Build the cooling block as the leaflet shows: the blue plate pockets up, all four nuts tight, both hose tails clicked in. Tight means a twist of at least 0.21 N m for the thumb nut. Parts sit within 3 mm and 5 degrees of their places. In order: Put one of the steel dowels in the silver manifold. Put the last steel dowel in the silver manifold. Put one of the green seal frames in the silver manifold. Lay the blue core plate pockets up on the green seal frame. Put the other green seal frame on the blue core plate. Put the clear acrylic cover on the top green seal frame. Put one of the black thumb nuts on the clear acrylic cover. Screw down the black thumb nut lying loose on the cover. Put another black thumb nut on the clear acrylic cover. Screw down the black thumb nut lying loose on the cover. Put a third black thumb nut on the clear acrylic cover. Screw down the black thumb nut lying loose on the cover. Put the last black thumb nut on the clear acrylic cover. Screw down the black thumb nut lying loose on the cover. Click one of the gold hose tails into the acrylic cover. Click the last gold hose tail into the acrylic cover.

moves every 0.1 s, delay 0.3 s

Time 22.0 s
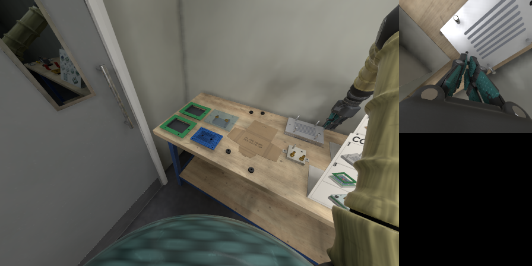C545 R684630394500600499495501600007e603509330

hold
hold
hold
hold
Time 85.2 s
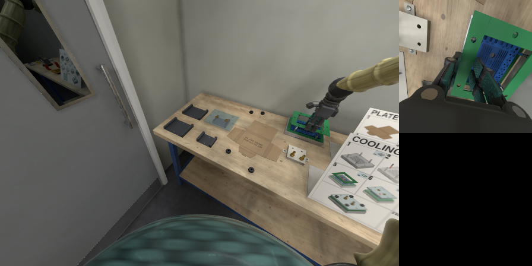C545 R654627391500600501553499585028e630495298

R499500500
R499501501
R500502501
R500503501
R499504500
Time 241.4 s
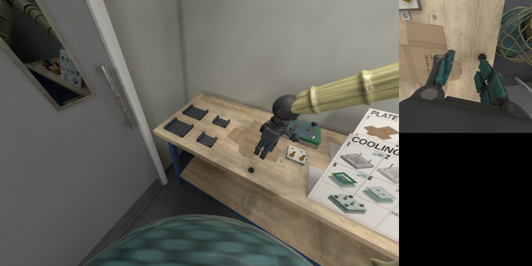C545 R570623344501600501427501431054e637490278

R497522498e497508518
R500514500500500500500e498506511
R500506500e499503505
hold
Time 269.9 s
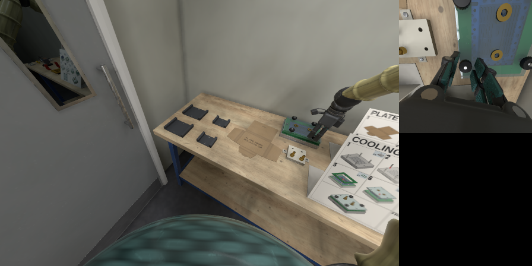C545 R657632380500600500572500569035e628492296

R498500500499444500500e532523479
R499500500499444500500
R500500500500443500500e529525480
R499499500500443500500
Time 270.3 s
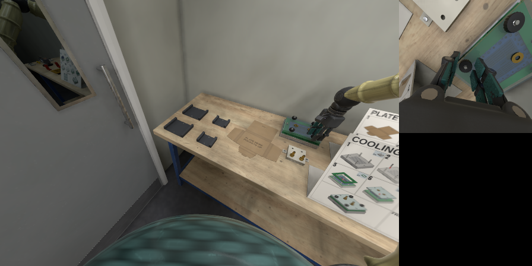C544 R657632379500600500496500600035e642499286

R499499500500444500500e525525483
R499499500500444499500
R499500500500444500500e520525486
R499500500500444500500
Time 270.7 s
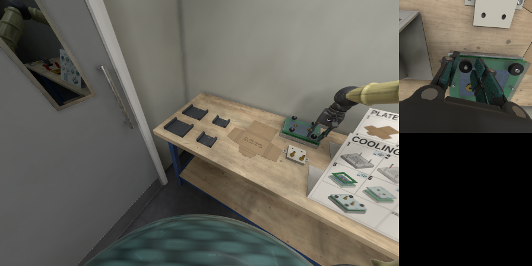C544 R657632380500600500422500563035e654509278

R500500500500445500500e516523489
R499499500500446499500
R499500499500446499500e512520492
R499500500500446500500
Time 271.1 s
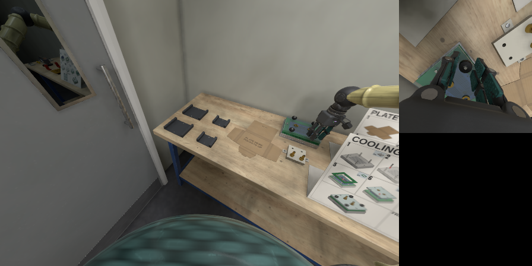C545 R657632379500600500401500484035e663520272

R499500500500446500500e510518493
R499500500500447500500
R499500499500448500500e508516495
R499499500500448500500
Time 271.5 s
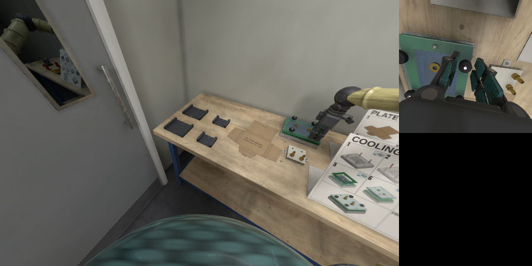C544 R657632380500600500444500417035e668528269

R499499500500449500500e506513496
R499499500500449499500
R499500500500448499500
R499499500500448500500e505512496
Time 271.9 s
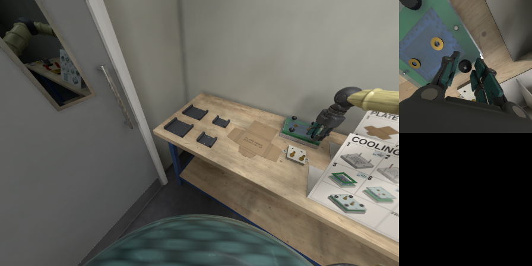C544 R657632380500600500519500402035e671535267

R499499499500453500500
R500500499500460500500
R499499500500473500500
R499499500500488500500
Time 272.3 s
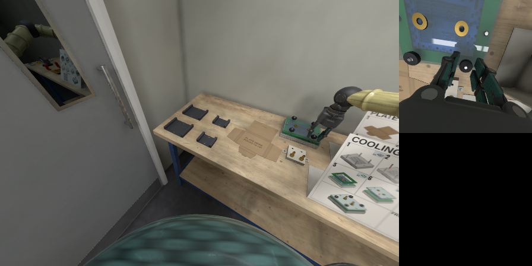C545 R657632379500600500582500443035e674540265

R498499500500497500500
hold
hold
R500500500500514500483
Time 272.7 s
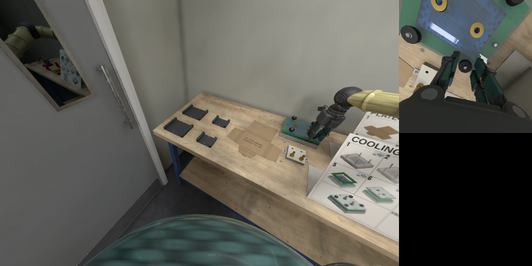C545 R657632379500600500596500472035e674542265

R500500500500529500500e499498500
R499499500500541500500
R499499500500548500500
R499499500500551500500e497491501
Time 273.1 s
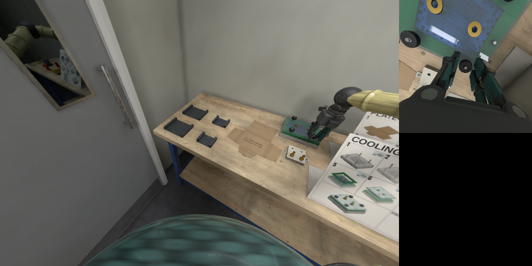C545 R657632379500600500591500459026e674541265

R499498500500552500500
R499498499500552500500
R499498500500553500500e495488502
R499498500500552500500
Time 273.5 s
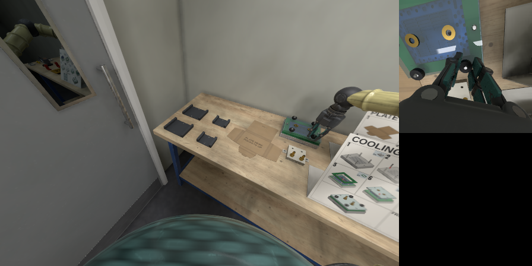C545 R657632379500600500542500409025e673538266

R499498500500553500500e494487504
R499498499500552500500
R499498499500552500500
R499498499500553500500e490483506
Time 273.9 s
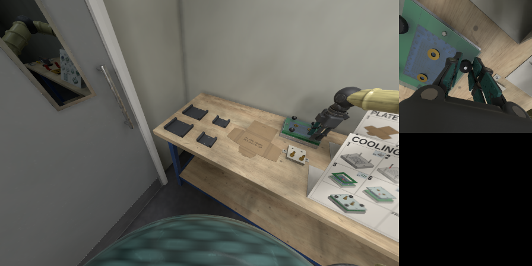C545 R657632380500600500466500406024e670533267

R499498499500554500500
R499498499500555500500e488481508
R499498499500554500500
R499498499500555500500e484478511
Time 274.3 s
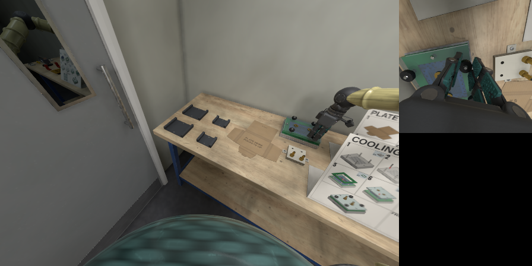C545 R657632380500600500409500458024e667526270

R499498499500555501500
R499498499500554501500e480477514
R499498500499555501500e478476516
R499498500499550500500e479479515
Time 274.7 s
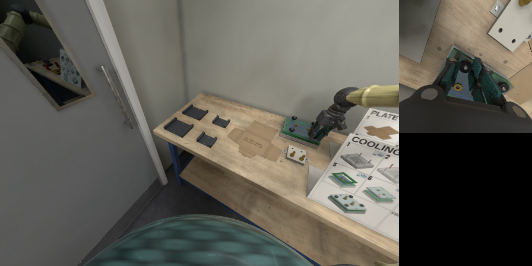C545 R657633380500600501408500538025e661517273

R499498500500541500500
R499498499500535500500
R499498499500533500500e483486512
R499498500500532500500
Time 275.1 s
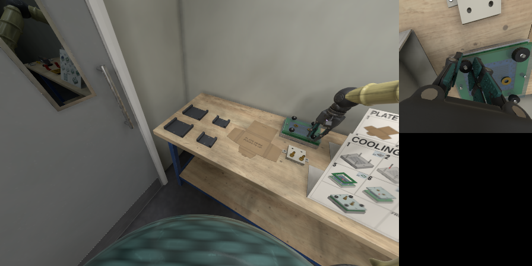C545 R657633380500600500460500591024e652508279

R499498500500531500500e483488512
R499498500500531500500
R499498500499531500500e481488512
R499498500499532500500
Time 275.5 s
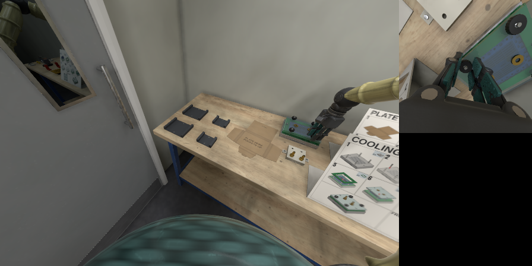C544 R657633380500600500508500600024e645501284

R499498500500531500500e481489513
R499498500500531500500
R499498500500531500500e480491513
R499498500500531499500
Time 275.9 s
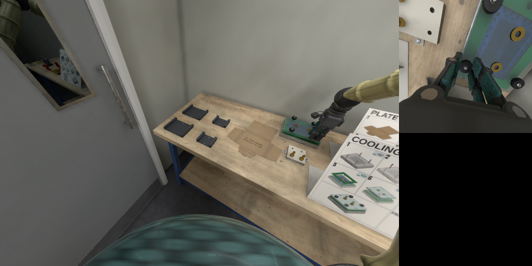C545 R657633379500600500553500585024e637496290

R499497500500532500500e479492514
R499499500500488500504
hold
hold
